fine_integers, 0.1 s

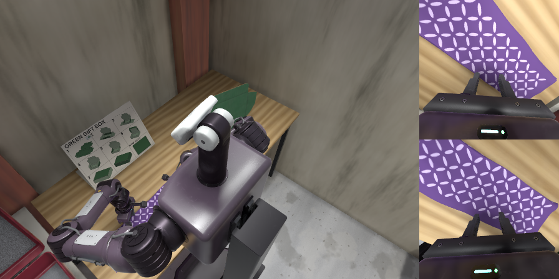R 346 -131 842, 20 2 -98, 58 -81 10, 44. L 431 117 841, -2 0 -100, -58 81 1, 44. Base. Camera -177 302 2073, 40 -50 -77, -77 -64 1
34557,-13118,84157,29282,9551,2994,4371,43124,11729,84081,9517,-29760,-141,4352,0,0,0

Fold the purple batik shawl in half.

34367,-10693,84014,29953,7582,3528,4371,43477,9411,83936,7553,-30338,-33,4352,5,-2,0
